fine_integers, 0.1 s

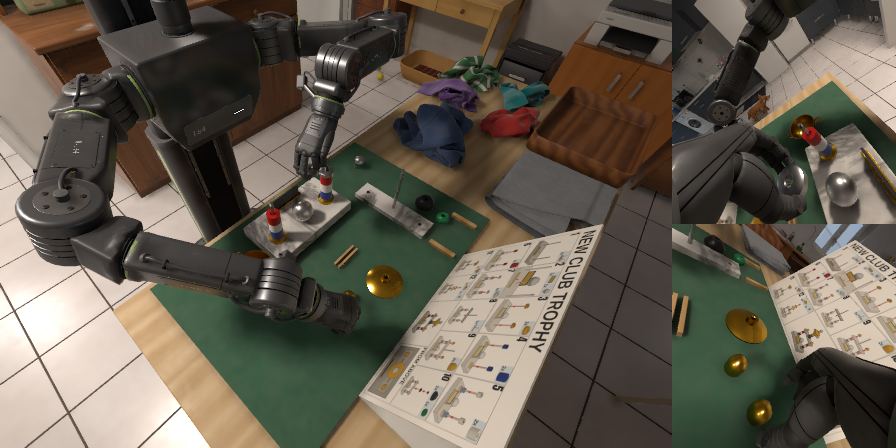R 645 -140 61, 0 0 -100, 71 71 0, 34, tips 13 7 105, 13 71 106, 5 37 62, -8 33 55, -18 33 50. L 420 17 208, 0 1 -100, -26 97 1, 28, tips 13 -16 104, 20 -56 105, 6 -57 106, -9 -36 47, -18 -35 43. Base. Camera 777 -321 657, -39 47 -79, 74 67 3
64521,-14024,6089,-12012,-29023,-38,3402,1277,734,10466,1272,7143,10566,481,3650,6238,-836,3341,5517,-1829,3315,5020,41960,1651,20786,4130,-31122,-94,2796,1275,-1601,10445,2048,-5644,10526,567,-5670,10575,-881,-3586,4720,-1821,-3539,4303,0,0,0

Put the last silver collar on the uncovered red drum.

64526,-14050,6094,-12013,-29023,-41,3417,1286,682,10466,1276,7163,10566,480,3719,6242,-838,3333,5514,-1816,3324,5022,40754,-5265,20430,4127,-31126,39,1318,1379,-3128,10140,1910,-4882,10342,539,-4781,10282,-897,-3601,4691,-1785,-3544,4312,-7,8,1
